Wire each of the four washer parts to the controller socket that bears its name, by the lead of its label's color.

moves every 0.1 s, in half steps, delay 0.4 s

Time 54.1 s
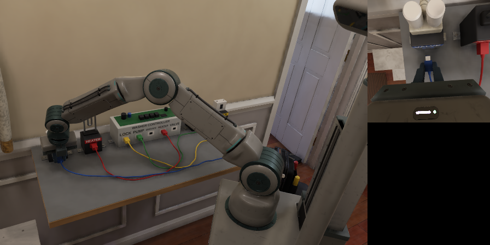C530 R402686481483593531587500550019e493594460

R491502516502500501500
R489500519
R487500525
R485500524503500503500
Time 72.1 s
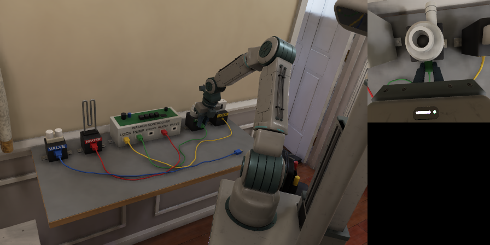C530 R537685566488598518587502550019e581573499

R502500496500500500500
hold
hold
R500500496500500500519
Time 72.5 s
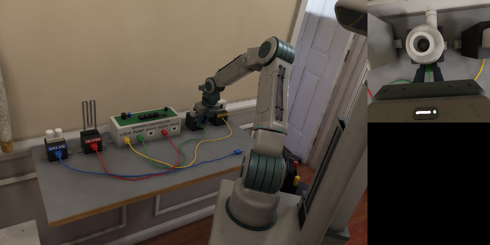C530 R537685567487597519587502550019e581572498

hold
hold
hold
hold
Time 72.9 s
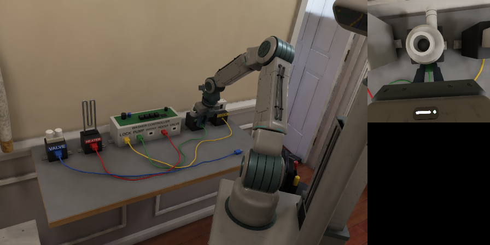C530 R537685567487597519587502550024e581572498

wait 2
R503496497
R505488494500502500500
R510480487500512500500
R515474481500522500500
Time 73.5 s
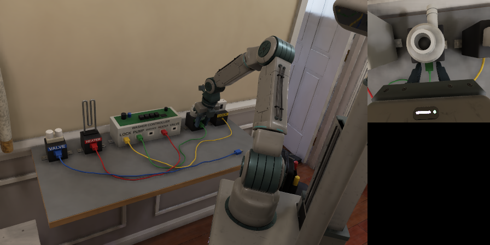C530 R537685567487597519587502550038e581572498

R520474474502530501500
R525476470502536501503
R529482465502538501500
R532486464503538499500
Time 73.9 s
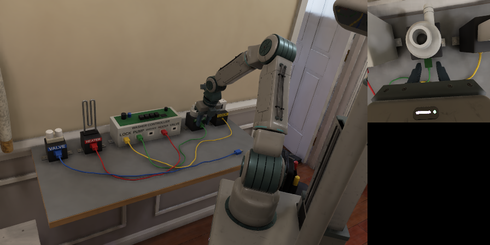C530 R538683565488597520589502545038e581570496

R534490463503538499500
R534492463500538500500e488476464
R536496464500536500500e490480469
R538500465501536498500e485482469
